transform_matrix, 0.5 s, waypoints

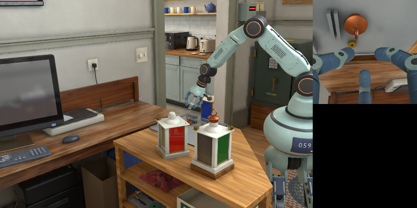R -264 -571 134, -15 -40 -91, 40 -86 31, 33, tips 0 -25 146, 21 12 146, -21 12 146. Base. Camera 1470 -620 693, -95 -9 -30, -8 100 -3
matrix: 0.903 0.404 -0.148 -0.264 0.319 -0.860 -0.398 -0.571 -0.288 0.312 -0.905 0.134; gripper: 0.033; thumb: 0.000 -0.025 0.146; index: 0.021 0.012 0.146; middle: -0.021 0.012 0.146
base: 0.000 0.000 0.000

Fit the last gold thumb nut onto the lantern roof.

matrix: 0.872 0.457 -0.177 -0.320 0.376 -0.855 -0.356 -0.601 -0.314 0.244 -0.917 0.093; gripper: 0.034; thumb: 0.000 -0.025 0.147; middle: -0.022 0.012 0.146
